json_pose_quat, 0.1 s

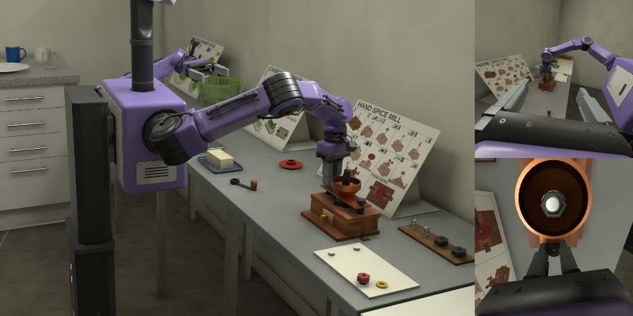R 584 -151 112, 0 0 -100, -97 -24 0, 25. L 370 323 344, 31 -95 -7, -95 -30 -7, 94. Base. Camera -345 -1723 784, 35 88 -32, 93 -36 3
{"right": {"position": [0.584, -0.151, 0.112], "rotation": [0.001, 0.789, -0.615, 0.002], "gripper": 0.025}, "left": {"position": [0.370, 0.323, 0.344], "rotation": [0.382, 0.577, -0.449, 0.565], "gripper": 0.094}, "base": [0.000, 0.000, 0.000]}

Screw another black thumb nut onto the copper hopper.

{"right": {"position": [0.584, -0.150, 0.110], "rotation": [0.002, 0.538, -0.843, 0.001], "gripper": 0.019}, "left": {"position": [0.371, 0.323, 0.344]}}
